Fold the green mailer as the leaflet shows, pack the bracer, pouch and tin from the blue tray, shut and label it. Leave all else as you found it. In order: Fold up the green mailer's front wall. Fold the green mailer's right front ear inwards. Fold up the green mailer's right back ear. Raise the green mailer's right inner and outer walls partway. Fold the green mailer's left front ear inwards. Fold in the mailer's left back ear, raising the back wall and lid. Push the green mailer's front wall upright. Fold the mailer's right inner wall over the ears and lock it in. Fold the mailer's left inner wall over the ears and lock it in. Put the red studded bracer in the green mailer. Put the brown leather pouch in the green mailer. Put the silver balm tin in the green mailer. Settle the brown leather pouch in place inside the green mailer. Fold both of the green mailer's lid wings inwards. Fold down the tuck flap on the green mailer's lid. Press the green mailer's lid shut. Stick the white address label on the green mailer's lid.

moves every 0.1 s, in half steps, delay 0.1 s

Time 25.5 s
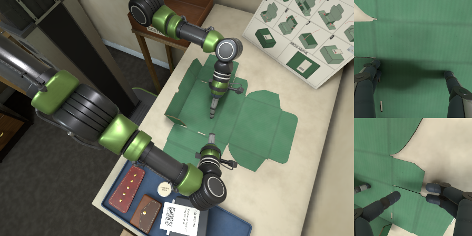C568 R520674283507595531481532407045t500469630i512531630m488531631e448587290 L535674338510599496454501411126t500575645i512425647m488426646e468613406

R506506515
R506502519498496498500
R504502515495494487500 Lm500523507
R499500510492492477500
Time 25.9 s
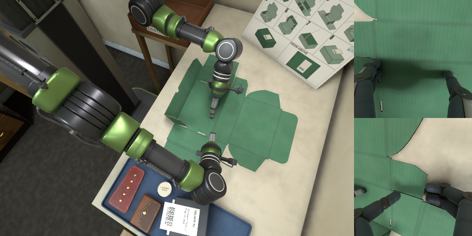C568 R522676285507596529481530406045t500469630i512531630m488530630e450586291 L535674338510599496454501411126t500575645i512425647m488426646e468613406

R497500510488490464500
R495500510485490456500i500497500m500501501
R499498508486504458500i500495500 Lt500497501
R505498507497526470500i500494499
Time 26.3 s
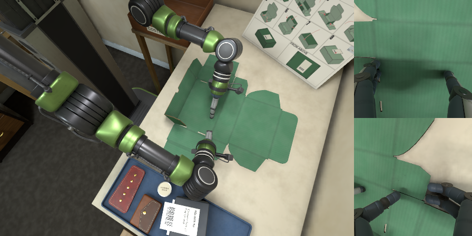C568 R522676285522595523490526404047t500469630i512535631m488530630e438599298 L535674338510599496454501411126t500574646i512425647m488426647e468613406

R513496507508544481500i500493499
R515496506516554486500i500492498m500501501 Lm500524506
R515496506517548490500i500492498m500501501
R511494505519536492500i500492498 Lt500498502
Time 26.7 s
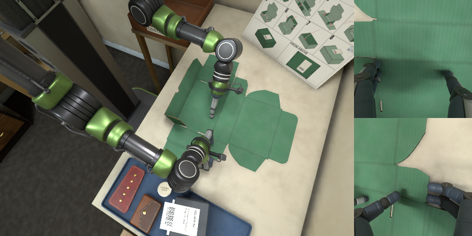C568 R523675286539590516474528407047t500469630i512534631m488532630e426607304 L535674338510599496454501411126t500575645i512425647m488426647e468613406

R507488507523520496500i500492498m500498501
R507480509525510497500
R507472511526506499500i500491498m500495501
R510464515524506501500i500490497m500494500
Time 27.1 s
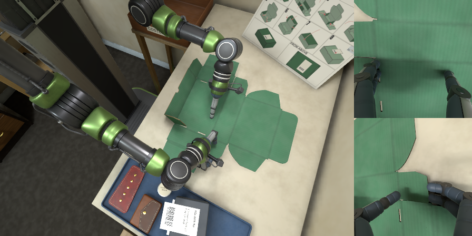C568 R525673285545587520461539417049t500469630i512533631m488535631e423609305 L535674338510599495454501411126t500575646i512425647m488426647e468613406

R514458524518506502500m500493500 Lt500498500
R517452532i500489497m500491500
R519452544m500492500 Lt500498500
R522454555504500498500m500493499
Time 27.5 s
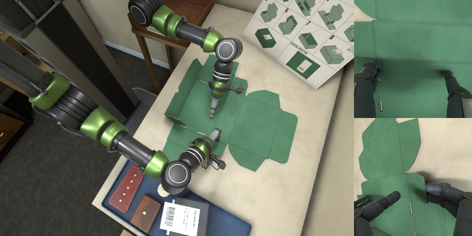C568 R526666287545585527457547423045t500469630i512529628m488532631e423609305 L535674338510599495454501411126t500575646i512425647m488426647e468613406

R525460563504496498500i500498502m500498499
R527470567504490498500i500501503m500502499 Lm500524506
R528480572504484498500i500504504m500504500
R530492574502480498500i500505503
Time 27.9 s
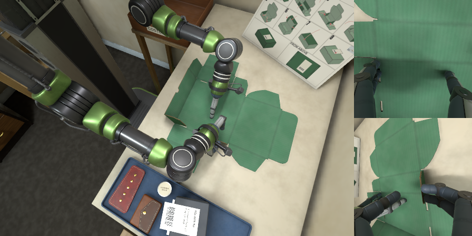C568 R530658297545584529459548422040t500469630i512523628m488528631e423610308 L535674338511599496454501411126t500576645i512425647m488427647e468613406

R528508572502478500500i500505502m500502500
R525522565502476502500i500505501 Lm500523506
R522540557501480506500i500504500 Lt500496502
R521554551501488506500
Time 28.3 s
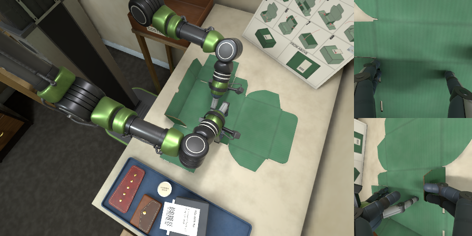C568 R535659309541584535469549419044t500469630i512528631m488531631e429607309 L535674338511599496454501411126t500576645i512425647m488427647e468613406

R518564540501496506500
R513568530503500506500m500499500
R510554517 Lm500522506
R505532509502500502500
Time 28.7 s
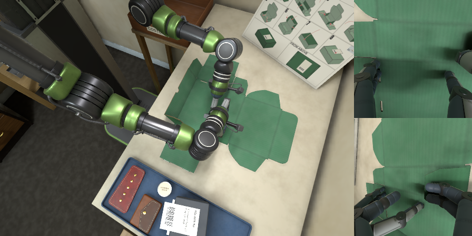C568 R538667316536585538472549417045t500469630i512531631m488531631e436603309 L535674338511599496454501411126t500576645i512425647m488427647e468613406

R498488496
R490448485 Lt500496502
R485422470496500502500
R482422460489502509500m500501501
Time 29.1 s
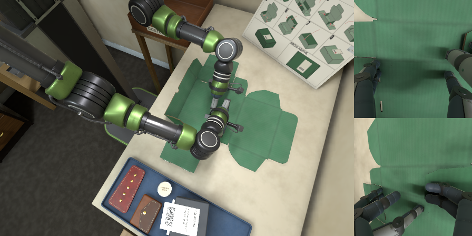C568 R538669317535586538471549418045t500469630i512531631m488530630e437603309 L535674338510599496454501411126t500575645i512425647m488426647e468613406

R481438456482504514500
R481448454478506518500
R466460440480500516500
R445474415484492514500
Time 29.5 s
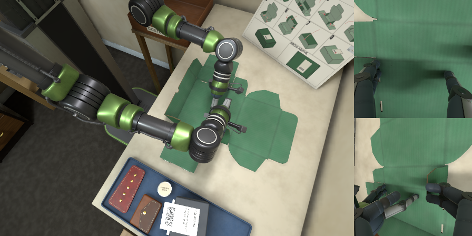C568 R535657309530591530467539414045t500469630i512531631m488531631e433605309 L535674338510599496454501411126t500575646i512425647m488426647e468613406

R421486393491486513500 Lt500496501
R408494381494484513500
R400506384499482512500
R393522396501482512500 Lm500522506
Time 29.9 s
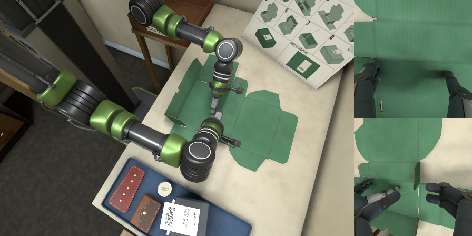C568 R523654293521595525469530410045t500469630i512531631m488531631e430605305 L535674338510599496454501411126t500575645i512425647m488426647e468613406

R390544418503480512500
R390564442505482511500
R397574463507484509500
R406578478507486509500 Lt500496502
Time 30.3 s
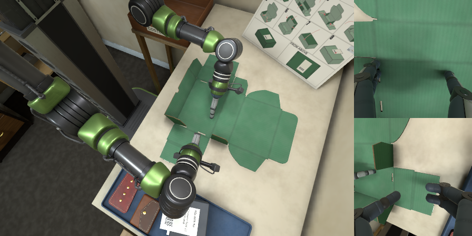C568 R505660278512595528477530407045t500469630i512531631m488531631e426606299 L535674338510599496454501411126t500575645i512425647m488426647e468613406

R431560486505488507500
R462534494
R486512498
hold
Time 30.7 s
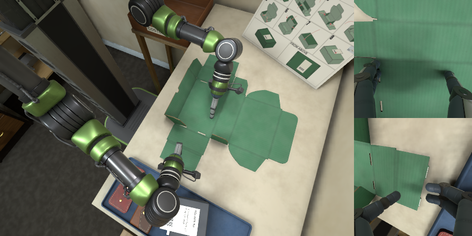C568 R492670275507595532482533407045t500469630i512531631m488531631e422607297 L535674338510599496454501411126t500575645i512425647m488426647e468613406

hold
hold
R502524500502500504500
R504544502503500508500 Lm500522505
R505542507
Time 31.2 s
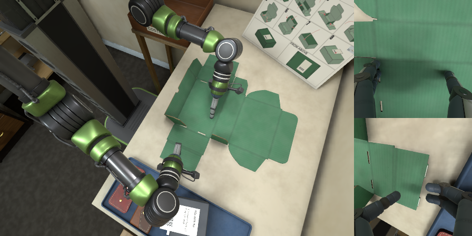C568 R491671275506595532483532407045t500469630i512531631m488531631e422607297 L535674338510599496454501411126t500575645i512425647m488426647e468613406

R507522513502498504500
R506506515 Lt500495502m500522506
R506504519500496498500
R502504516494496483500
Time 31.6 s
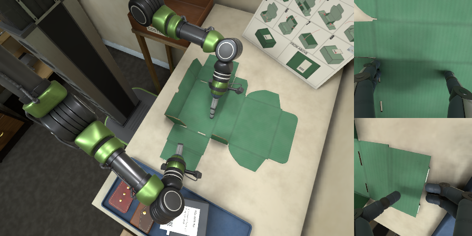C568 R492676276503594533482533407044t500469630i512530630m488530631e425605295 L535674338510599495454501411126t500575645i512425647m488426646e468613406

R499502512486496464500
R497502510479496451500 Lt500496502
R499500508477498449500i500498500m500501500 Li500501500m500523507
R505498509486516460500i500497500
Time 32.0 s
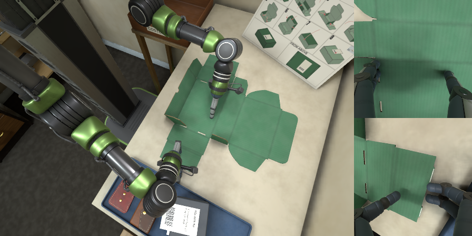C568 R492676277517595526488528405046t500469630i512533631m488530630e418610302 L535674338510599495454501411126t500575646i512425647m488425646e468613406

R511498507499534472500
R517496506510548481500i500495499m500501501
R518496504516552486500
R516494504519544490500i500494499 Lt500497502
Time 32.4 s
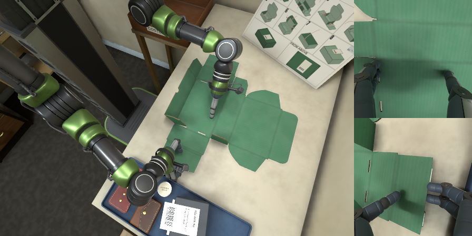C568 R493675278538591517479526406047t500469630i512533631m488531630e407614310 L535674338510599495454501411126t500575646i512426647m488425646e468613406

R511490505521528494500m500499502
R509484513530498499500
R508478519540474502500i500494499m500496501 Lt500497501m500523507
R508472521549466497500m500494500
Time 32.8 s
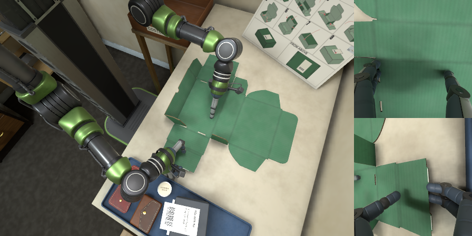C568 R495674278544588520463538415048t500469630i512533631m488535632e405615312 L535674338510599495454500411126t500575646i512426647m488426647e468613406

R508470523553472492500i500491499m500493499
R515474532551482490500m500492498 Lt500498500m500524506
R519482544547486491500i500489502m500492498 Lm500525506
R526492557537490494500i500488503m500492498
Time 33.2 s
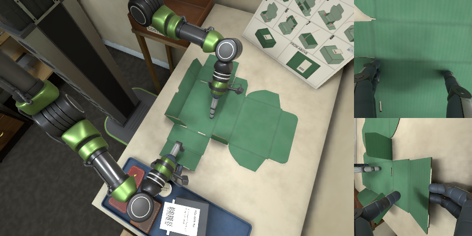C568 R495668279542577549477561424049t500469630i512535627m488533632e413611300 L535674337510599495454500411126t500573646i512426646m488424646e468613406

R527490551524494499500i500493502m500499500 Lt500499500m500526506
R521486545510498503500m500502500
R520480540497500508500i500498500m500503500 L490526503m500524506
R518470540487502511500i500499500
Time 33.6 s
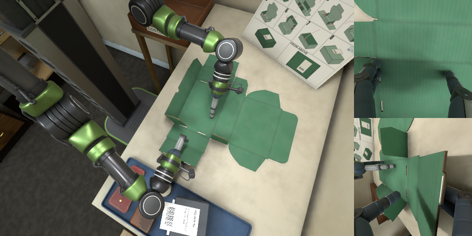C568 R500666289540566563481573435041t500469630i512526631m488528631e418609298 L535674338510599496454502411126t500576645i512426646m488427647e468613406

R520460540479504512500i500500499 Lt500497502
R521454545475504511500i500501500m500501500 Lt500497502m500524506
R525454551475504511500i500501499
R528458557475504511500i500501500
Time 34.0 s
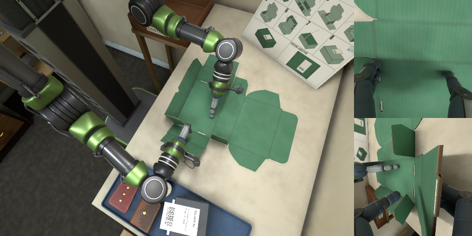C568 R502662295537574557476566429043t500469630i512527631m488530631e414612306 L535674338510599496454501411126t500576645i512426646m488426646e468613406

R531466564477504512500i500501499
R533474568479504510500
R535482570483502508500i500500499 Lm500524507
R533490568 Lt500497501
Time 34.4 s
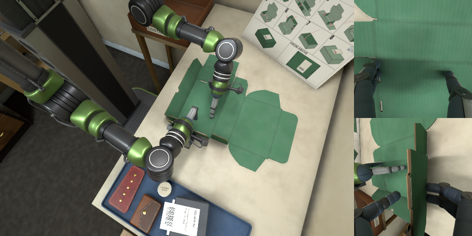C568 R508655306531585542469551420045t500469630i512530631m488531631e412614313 L535674338510599496454501411126t500575645i512426646m488426646e468613406

R530496560498500500500
R519496542502500498500 Lt500497501
R508490519506500497500
R492472483511500495500m500497500
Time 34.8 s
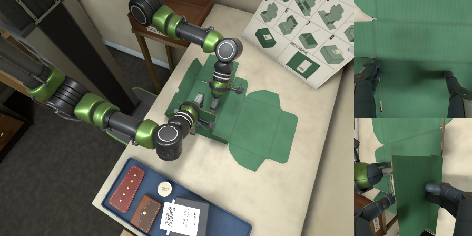C568 R513653316530587539468548418046t500469630i512531630m488532631e412614316 L535674338510599496454501411126t500575645i512426646m488426647e468613406

R476456447513498493500
R463446419515498492500
R454444402515498492500m500498499 Lt500497502
R448450390515498494500
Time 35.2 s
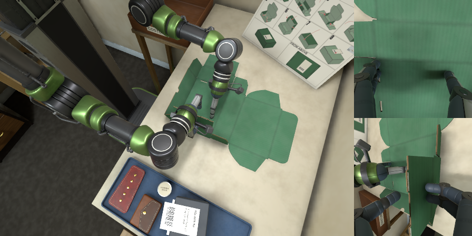C568 R511648312532584544470553421045t500469630i512530630m488531631e412614314 L535674338510599496454501411126t500575645i512426646m488426647e468613406

R446460387513498495500 Lm500524506
R461476417m500501500
R479488455
Lt500497501
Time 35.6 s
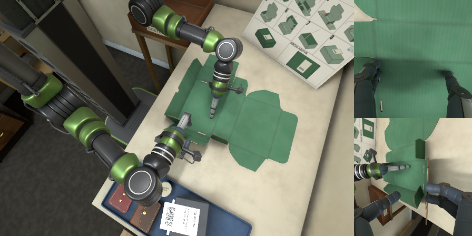C568 R501639292536578551473561425044t500469630i512530630m488530630e412613307 L535674338510599496454501411126t500575646i512426646m488426647e468613406

hold
hold
R502472500t500496503i500504504m500504504 L490492503t500494500i500504500m500513504
R502446502t500488514i500513515m500513515 L489462505t500487500i500512500m500504501
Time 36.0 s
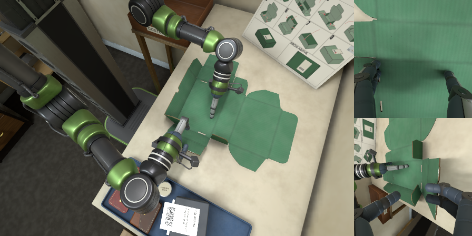C568 R500639290535578551473561426045t500469630i512530630m488530630e412612306 L535674338510599496454501411126t500575646i512426646m488426647e468613406

R510444521495500506500t500485514i500516515m500516515 L494446517498502504500i500512500m500501500
R513460544493500511500 L500440532494502503500t500489500i500511500m500494498
R519480564488502515500t500493505i500506504m500506504 L499450548493502505500t500489499i500511499m500495498
R520490573488502517500t500497502 L500456554493502505500t500489500i500511500m500497499
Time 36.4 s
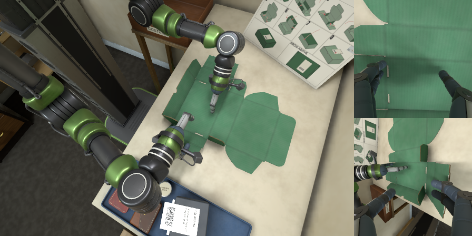C568 R502632293533580550471559424075t500454643i512546645m488546645e413612307 L534668340508600495453499412111t500562646i512439647m488429648e466613408

R522498573486502517500 L498464556493502505500t500489500i500512500
R522502573486502515500 L496468554493502505500t500488497i500513497
R522504571484502514500 L492470555493502505500t500489494i500512493
R520504573485502512500 L487472559493502505500t500488488i500513487
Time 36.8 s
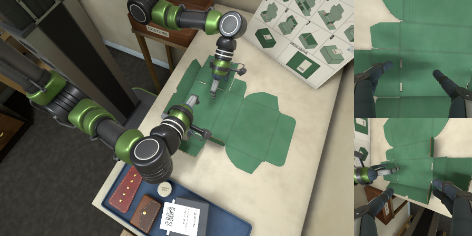C568 R506631305525587543465549420080t500451645i512548647m488549647e415613311 L534661349505599490452494413092t500548645i512453646m488426647e464614412

R518504572483502512500 L485474563491500505500t500488488i500510489m500501500
R518508574483502512500 L483476563491500505500t500489499i500506500m500513503
R518516572483502510500 L479480562491500505500t500500498i500501497m500503500
R517526566483502510500 L475482562491502505500t500498496i500502496m500509500
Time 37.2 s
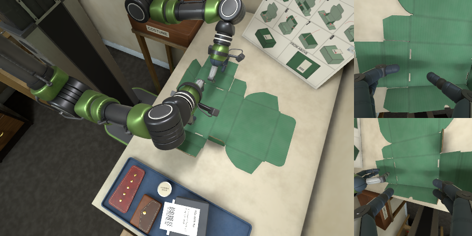C568 R509632317518592534461538416080t500451645i512548647m488549647e416613316 L532656359502599485452488413068t500533634i512467635m488429647e460616416

R512540556481502508500 L469484559489502505500t500501493i500501494m500508498
R507552543481502506500 L466484557490502503500t500498496i500501497m500509499
R501560528481500506500 L458488552490500503500t500499498m500510499
R498564514481500504500 L455492547490500503500m500511500
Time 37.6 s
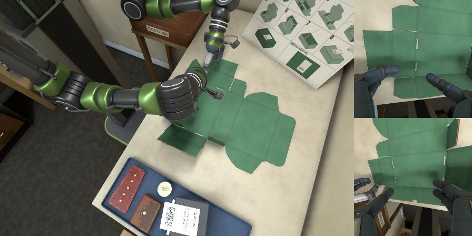C568 R512638327513596523458526413080t500451645i512548647m488548647e417613320 L528653369499598479451481415061t500533630i512469631m488441647e455617420

R496564504481500504500 L449496541490500503500m500512500
R494564497481500504500 L446498536490500503500m500512497
R494562495482500502500 L440500532490500503500m500512492
R494560497482500502500 L441502528488500501500m500513486
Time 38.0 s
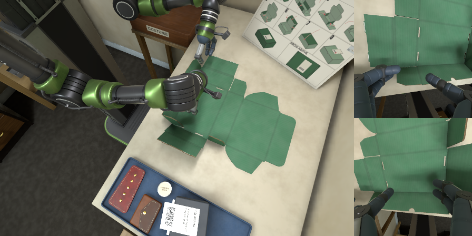C568 R512649328510599512457515411080t500451645i512548647m488548647e415614322 L520652377498596473452475416053t500532629i512469631m488454646e446618423

R494556497482500500500 L441506526488500501500t500498500i500502500m500510491
R494552497484498500500 L443508522488500501500t500490496i500508497m500506502
R494550497486498498500 L443514520488500501500t500501500i500500499m500499500
R496550498486498498500 L446518518488500501500t500503501i500498501m500502495
